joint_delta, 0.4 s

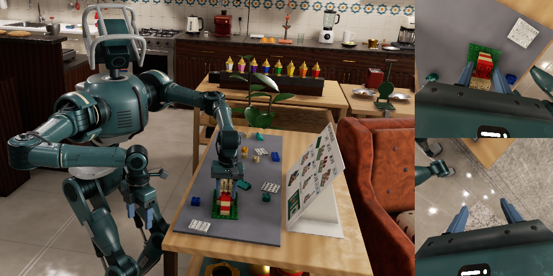R joints 98 67 -101 109 -88 86 -39, 426 -326 113, 0 0 -100, 99 -17 0, 72. L joints 91 0 -99 53 -83 84 -8, 556 -20 94, 0 -1 -100, -88 -48 0, 43. Torso joints 371. Base. Camera 1107 -1067 811, -48 79 -39, 85 53 3

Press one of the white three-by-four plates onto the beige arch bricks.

R476333503423507473479506 L532554514568511525483500 T503 B500500500
